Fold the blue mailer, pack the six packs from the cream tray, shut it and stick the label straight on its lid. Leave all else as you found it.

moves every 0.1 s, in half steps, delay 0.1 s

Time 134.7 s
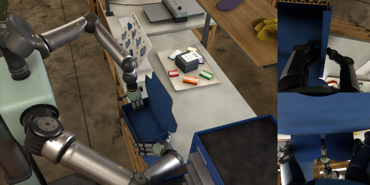C546 R514800452463549579410501457126t500403631i523602629m500589639r477598634e491718351 L493793510513599505463500593006t500512642i523488645m500489645r477490646e437683548

L498506497
L498512497
L498516497t500482492m500509497r500512495e508506490
Rm500504497 L500516496
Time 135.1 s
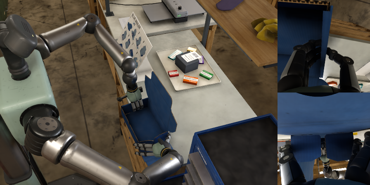C546 R514800452462549579410501456126t500403632i523602629m500589640r477597634e492718351 L493795510513599506463500593004t500512642i523489645m500490645r477490646e437684548

Rm500505496r500496503 L501516494
Rt500505504 L499516494
Rt500507505m500502498r500495503 L500516496
Rm500497501r500495503
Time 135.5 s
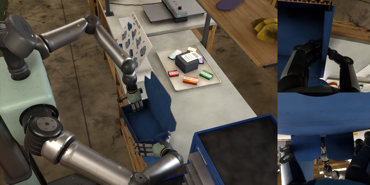C546 R514800452463549579410501457126t500404632i523602629m500593637r477595635e492718351 L493797510513599506462500593004t500512642i523489645m500490645r477490646e438685547

Rm500496502r500496503 Lt500483491i500506497m500509496
hold
Rt500504503m500499501r500497502
Rt500501501m500501500r500498501
Rt500500499m500501499r500499500
R494502501t500499499m500502498 L500510496
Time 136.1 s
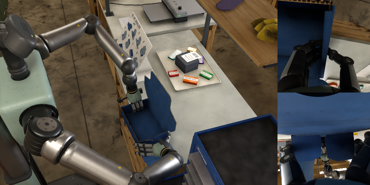C546 R514800452463549579410501457126t500404632i523602629m500590638r477595635e492718351 L493797510513599506463500593004t500512642i523490644m500491645r477491646e438685547

R494498501t500499499m500502498 L498506497
R496496500 L499502498
R497492499t500497498 L498500501
R497490499t500495495m500504498r500501500 L498498508
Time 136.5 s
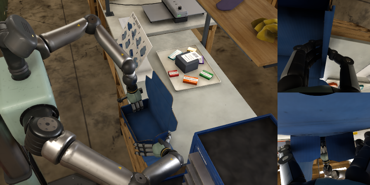C546 R514799452462548579410500457126t500402630i523602629m500592636r477596634e492718351 L493797510513599505463500593004t500512642i523490644m500490645r477491646e438685547

R496488500t500494492m500507495r500504497 L497496518500502500500
R497486502500500500500t500493491m500507494r500505495 L498496534500506500500
R496484505494500499500t500497496m500506495r500504496 L498498543500508500500
R493474511487500494500t500499499r500503497 L500500549500510500500
